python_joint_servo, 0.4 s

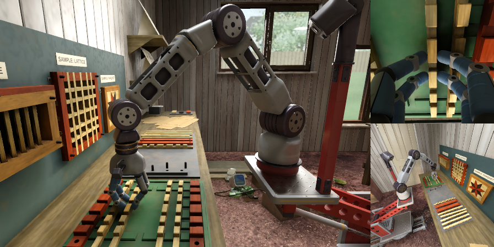R joints -27 39 95 0 46 28, 818 274 895, -1 0 -100, 100 -2 -1, 13, tips 18 -14 146, 18 15 146, -18 15 146, -18 -14 146. Torso joints 395. Camera 657 808 1245, 1 -97 -23, -100 -1 0
arm.servo_j([-0.475, 0.684, 1.653, 0.006, 0.809, 0.486])
arm.gripper.move(0.013)
arm.move_thumb(0.018, -0.014, 0.146)
arm.move_index(0.018, 0.015, 0.146)
arm.move_middle(-0.018, 0.015, 0.146)
arm.move_ring(-0.018, -0.014, 0.146)
torso.move(0.395)

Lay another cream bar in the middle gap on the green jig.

arm.servo_j([-0.464, 0.638, 1.656, -0.005, 0.855, 0.452])
arm.gripper.move(0.017)
arm.move_thumb(0.018, -0.016, 0.146)
arm.move_index(0.018, 0.016, 0.146)
arm.move_middle(-0.018, 0.016, 0.146)
arm.move_ring(-0.018, -0.016, 0.146)
